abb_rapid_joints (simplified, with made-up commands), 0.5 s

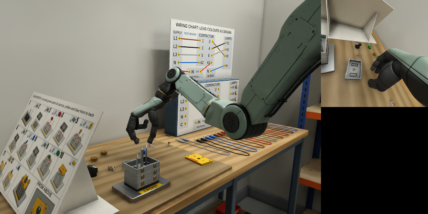R joints -9 28 84 34 -94 -49, 634 216 95, -10 4 -99, 37 93 0, 29, tips 19 32 148, 30 80 150, 8 81 150, -13 48 79. Torso joints 707. Base. Camera -262 517 399, 91 -37 -19, -38 -93 2
MoveAbsJ [-8.8,27.9,83.8,34.3,-94.3,-49.4], v10, fine, tool0;
g_MoveTo 29.5;
Set_thumb [19.4,31.6,148.3];
Set_index [30.4,79.8,149.8];
Set_middle [8.4,80.6,149.6];
Set_ring [-13.3,48.2,79.4];
Set_torso [706.6];
Set_base [0.0,0.0,0.0];

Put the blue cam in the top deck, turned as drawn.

MoveAbsJ [-6.2,41.3,57.2,36.9,-91.8,-71.7], v300, fine, tool0;
g_MoveTo 29.9;
Set_thumb [19.4,32.2,148.2];
Set_index [30.4,80.2,150.2];
Set_middle [8.4,81.0,149.9];
Set_ring [-13.3,47.7,79.7];
Set_base [-0.2,0.0,0.0];
